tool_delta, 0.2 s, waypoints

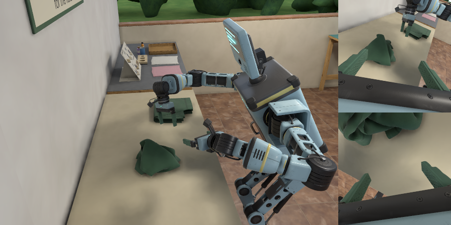R -33 822 1474, 15 96 -22, -64 26 72, 110. L 99 673 1074, -44 35 83, 88 -1 47, 110. Base. Camera 1764, -1 46 89, 100 3 0

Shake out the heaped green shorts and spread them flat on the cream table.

R534489533483495478500 L500500501500499499500 B500500500
